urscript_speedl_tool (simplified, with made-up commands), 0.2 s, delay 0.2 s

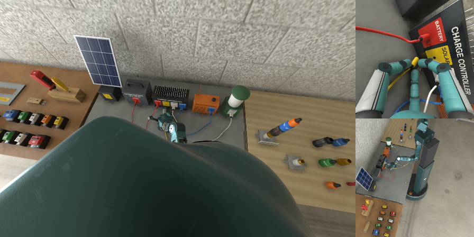R -81 750 403, -8 53 85, 84 -43 35, 18, tips 0 -17 152, 15 9 153, -15 9 152. Base. Head 41 64. Camera 769, 0 90 44, 100 0 0

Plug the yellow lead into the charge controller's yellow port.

speedl(in_tool([-0.005, -0.002, 0.004, 0.00, 0.00, 0.00]), a=5)
rq_move(248)
set_thumb([0.000, 0.008, -0.005])
set_index([-0.012, -0.007, -0.007])
set_middle([0.017, -0.010, -0.005])
set_base([0.000, 0.000, 0.00])
set_head([0.00, 0.00])
